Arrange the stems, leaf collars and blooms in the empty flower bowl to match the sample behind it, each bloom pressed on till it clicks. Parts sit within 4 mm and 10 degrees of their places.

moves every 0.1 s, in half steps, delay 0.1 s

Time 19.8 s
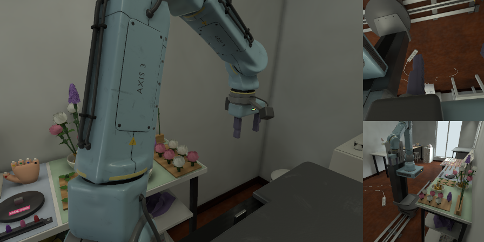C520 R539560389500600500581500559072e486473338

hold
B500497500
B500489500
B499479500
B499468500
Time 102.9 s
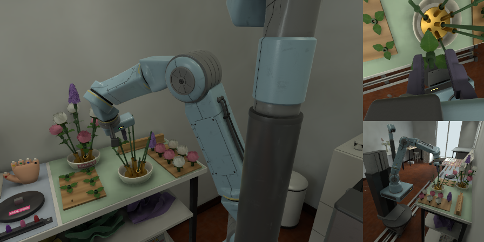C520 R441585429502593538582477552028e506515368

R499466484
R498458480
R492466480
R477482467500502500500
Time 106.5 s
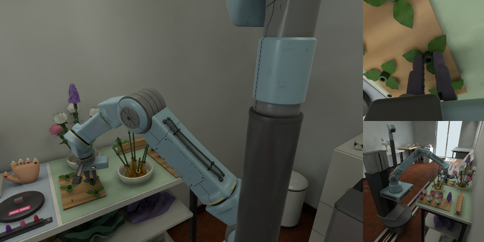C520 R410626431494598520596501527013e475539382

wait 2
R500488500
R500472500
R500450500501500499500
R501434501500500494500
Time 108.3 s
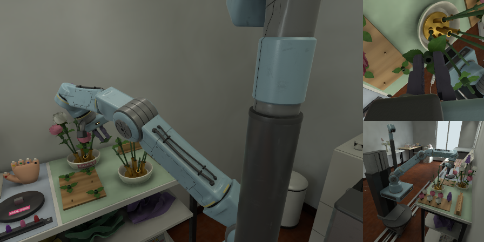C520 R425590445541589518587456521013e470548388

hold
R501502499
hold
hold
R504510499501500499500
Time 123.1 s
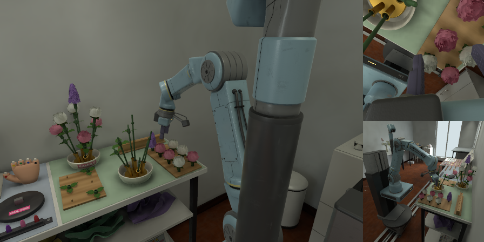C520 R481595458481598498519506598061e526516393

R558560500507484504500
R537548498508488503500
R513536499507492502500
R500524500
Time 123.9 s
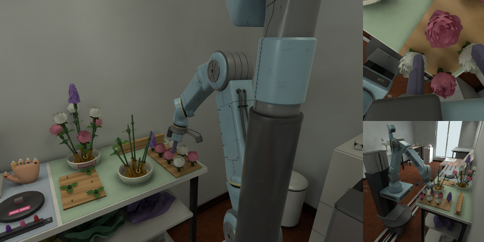C520 R491609458478597502508500600061e531516395

R483530502
R477540502
R479538501
R481532504
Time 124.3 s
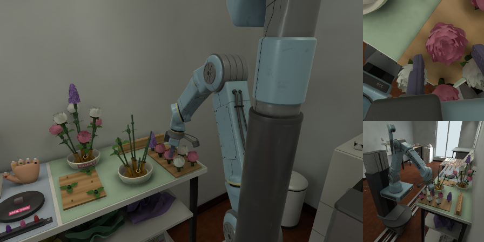C520 R487616459478597502508500600061e528518398

R487522504
R491516505
R494510505
R496508504
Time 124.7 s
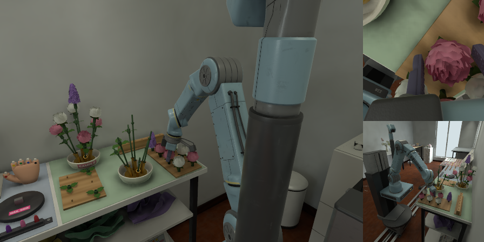C520 R484620459478597502508500600061e526520402

hold
hold
R500500500500498500460
R500500500500498500460
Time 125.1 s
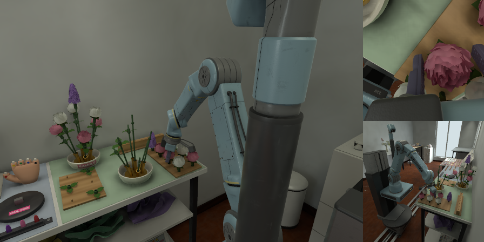C520 R484621460478597502507500600061e526521403

R500500500500500500460
R500500500500500500460
R500500500500500500490
R500500500500500500490
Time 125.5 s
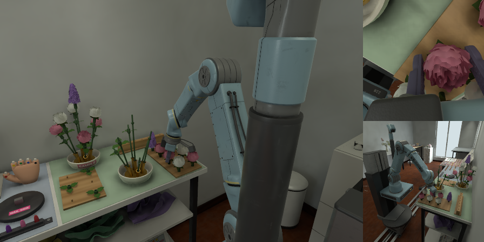C520 R484621460478597502507500600051e526521403

R500500500500500500490
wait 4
R500486500
R499468501
R494446505500502497500
R484430512499502496500
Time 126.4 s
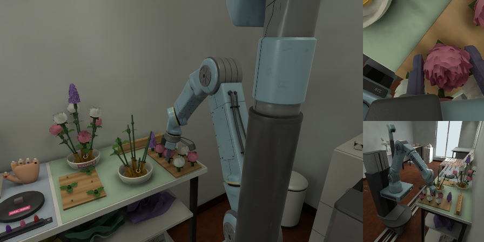C520 R484618460478597502507500600051e526520401

R468422522499502493500
R454420530499504490500
R442424532499504487500
R438430531499504487500
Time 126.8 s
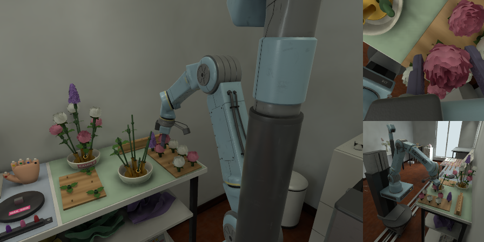C520 R479604464482598502509500600051e523519398

R428434526499504487500
R423438520499504487500
R418444512499504487500
R415450503500504486500
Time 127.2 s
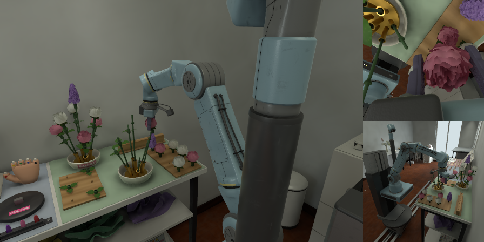C520 R462586470492600502513499599051e513525403

R411458490499504484500
R412468479499504484500
R413484463501506483500
R415496448501506483500
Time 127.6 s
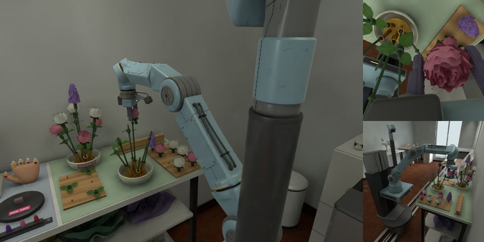C520 R444576468504600501516498599051e496536408

R423510432499504482500
R436522426499504482500
R452534422501506483500
R466544422500506486500
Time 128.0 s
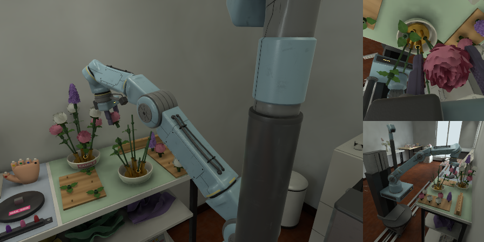C520 R427578454517599501520495598051e481546404

R484544436500504489500
R499540458500502492500
R508534476500502494500
R510524490
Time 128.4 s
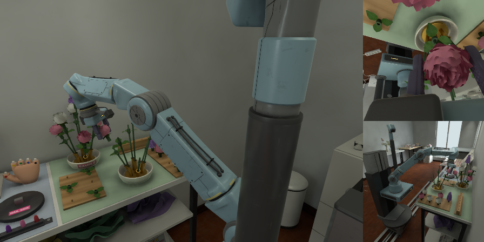C520 R423587441526597501523493597051e478543395

R507514499
hold
hold
hold
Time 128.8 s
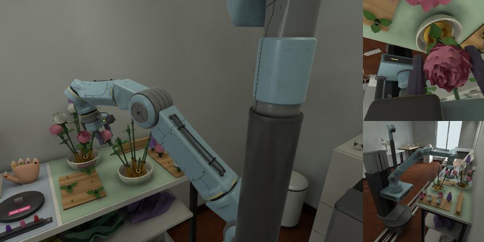C520 R425591440527596501523493597051e479541394

R500502500
R503506500
R506508500
R506508500
R506510500
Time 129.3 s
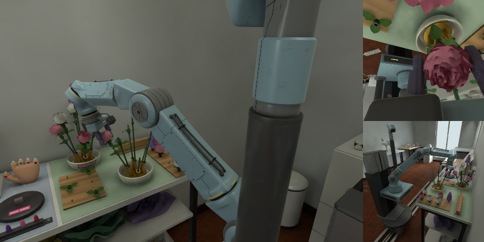C520 R425591440527596501523493597051e479540394

R506510500
hold
hold
hold
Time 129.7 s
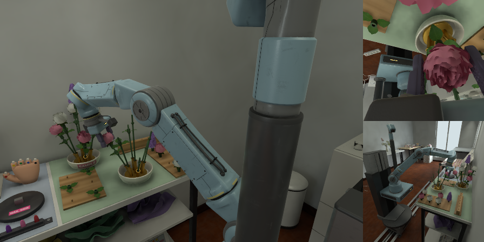C520 R426593440527596501523493597051e480540394

R504510499
R510518499
R511518500
R511520500
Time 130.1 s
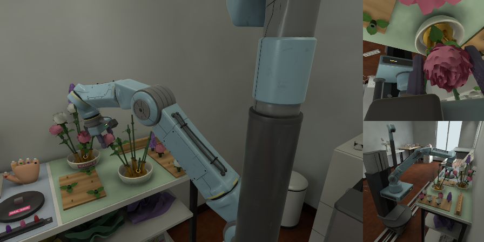C520 R427594440527596501523492597051e481539394

R508522500
R507520502
R503512503
R497502503
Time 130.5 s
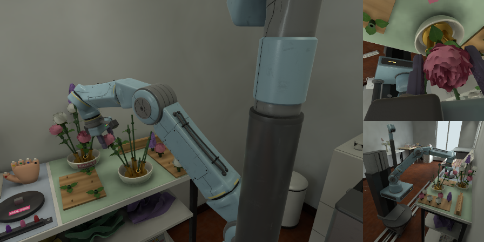C520 R427595439526596503522491597051e482538393

R494496503
R496490501
R497490500
hold
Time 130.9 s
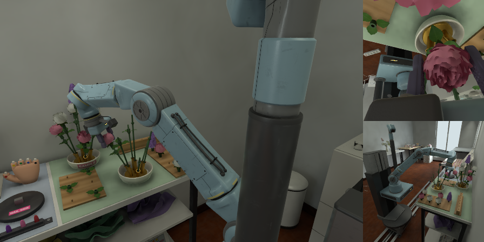C520 R426594440527596501523492597051e480540394

R500500500499500499500
hold
hold
R501506499
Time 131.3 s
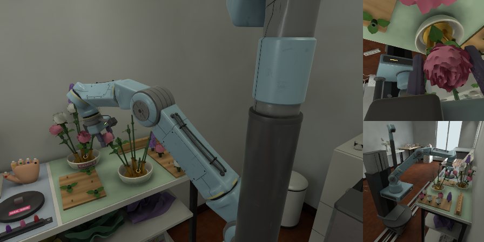C520 R426593440527596501523493597051e480540394

R504510499
R504508499
R503502500500500500510
hold
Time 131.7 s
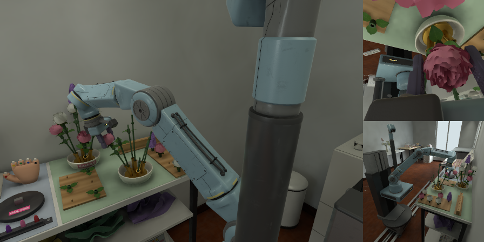C520 R427594440527596501523493597051e480539394

hold
hold
hold
hold
R496490496
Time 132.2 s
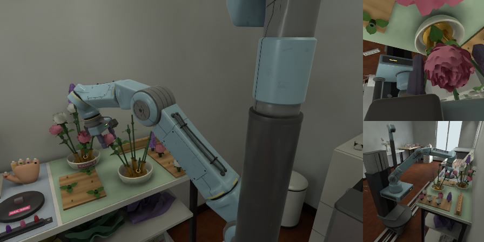C520 R427595440527596501523493597062e481539394

R493476493
R489454491
R486436494
R480434491500498503500
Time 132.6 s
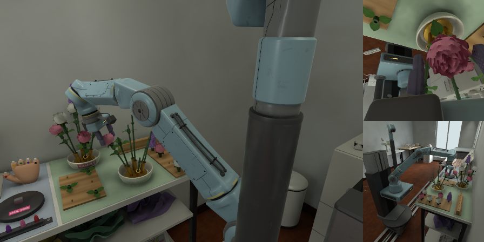C520 R426589439527596501523492597062e480540394

R474442484498496504467
R468460469495490510500
R465482456495484515500
R476506448495482518500
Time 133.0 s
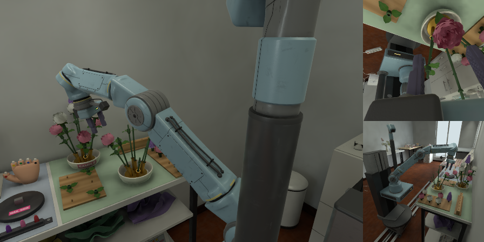C520 R420577435523597501519495598048e477542393

R488526446495480521500
R500544448497482520500
R510558452498484518500
R517570454498484518500
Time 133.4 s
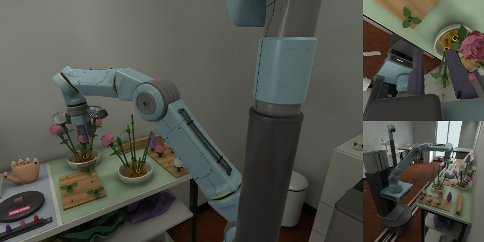C520 R417581423509600500505499600029e485532387

R524576458499486517500
R527588464500488514500
R524596472500488511500e516488491
R519594479500492508500
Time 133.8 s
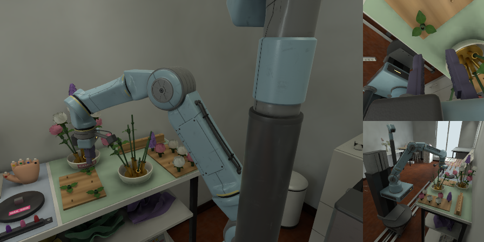C520 R421596415498600500495500600029e494524383

R507580488500496506500
R500560494500498503500
R496542498
R496528498
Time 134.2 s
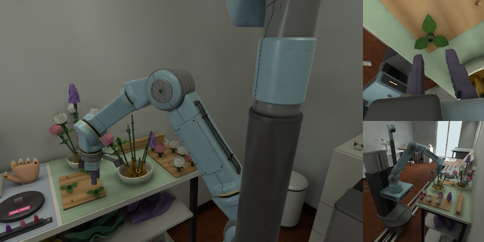C520 R424616411493600499490500600029e493526384

R497512500
hold
hold
R500510503
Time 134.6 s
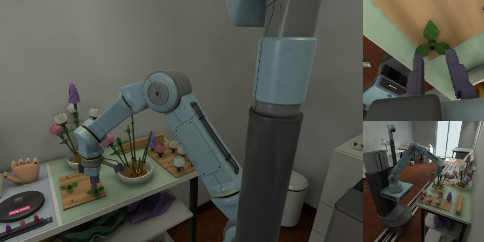C520 R423620411493600499490500599029e491527385

R500522503
R497524506
R497518506
R497514506
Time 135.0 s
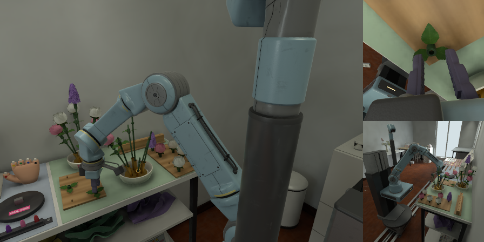C520 R423623411493600499490500599029e490528386

R497510503
R497508503
hold
R500502500
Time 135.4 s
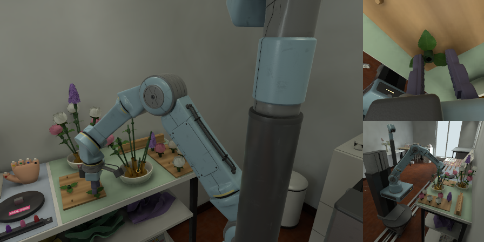C520 R422626412493600499490500599029e488530387

R500500500500500500472
hold
hold
hold
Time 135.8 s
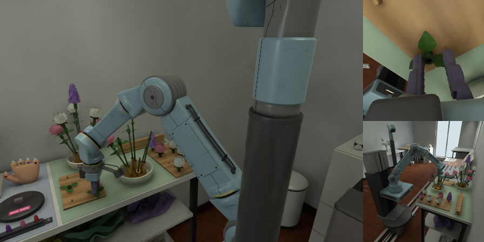C520 R422626412493600499490500599020e488530387

hold
hold
hold
hold
R500486500
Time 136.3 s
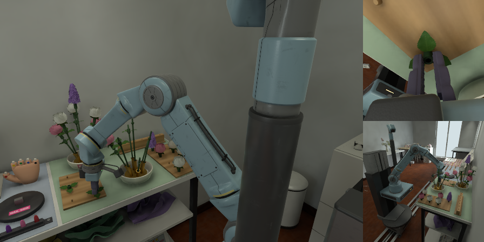C520 R422626412493600499490500599013e488530387

R500466500
R501440499
R501418501
R507404507
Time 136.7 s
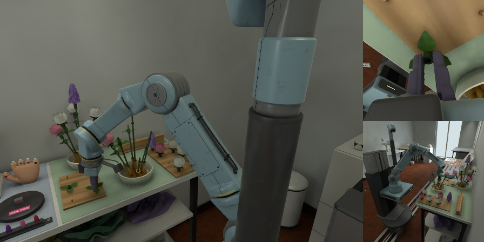C520 R422621412493600499490500600013e491527385

R512398513
R518398519499500501500
R522400523
R527400529497500500500
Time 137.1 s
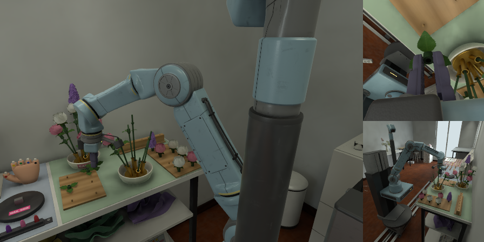C520 R425597415492600499490500599013e499522382

R530404532497500500500
R534408536497500503500
R541410544496500504500
R547416550494502503500
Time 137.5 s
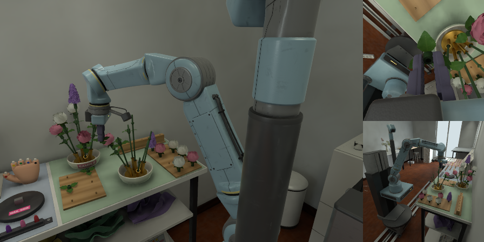C520 R430578421492600497490502599013e506518382

R548426554494502503500
R553438560491500505500
R563450567490500507500
R567474574486502508500
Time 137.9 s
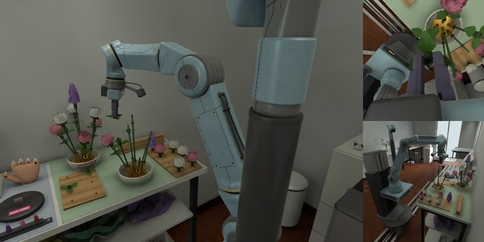C520 R442558433488599493491506599013e511518386

R566500573484502509500
R564528574483504511500
R557548567483504511500
R549568561483502511500
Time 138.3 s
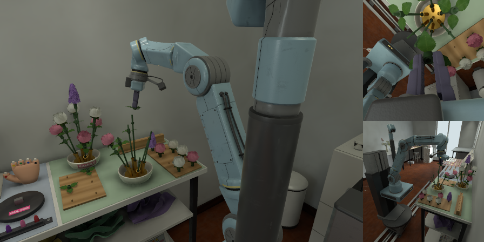C520 R457557449480596482491517598013e516519395

R539578551483502511500
R528586542481504512500
R520590536481504512500
R509578522484502509500
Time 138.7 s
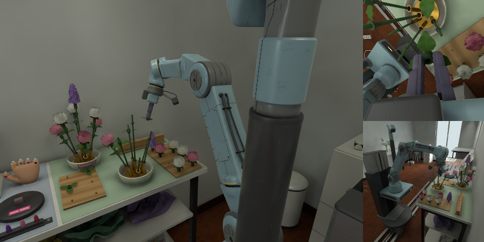C520 R466574461472591469491530595013e520524406

R500562508487502507500e493522528
R494544500493502504500
R495528494
R497510494
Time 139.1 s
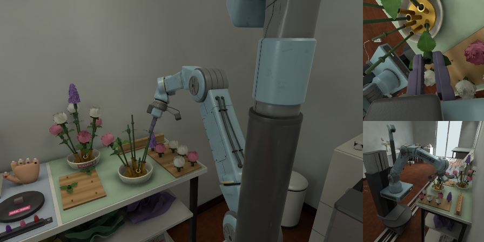C520 R466589464466585460491539592013e519529413

hold
hold
hold
R496512496499498501500
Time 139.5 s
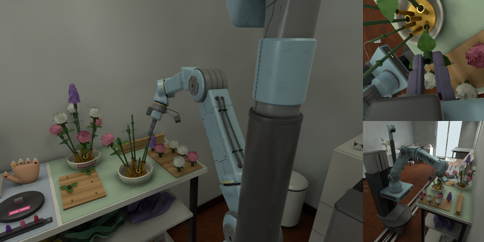C520 R466590463466586461491539592013e519529413

R493524490
R493524490
R496514493
R496510496
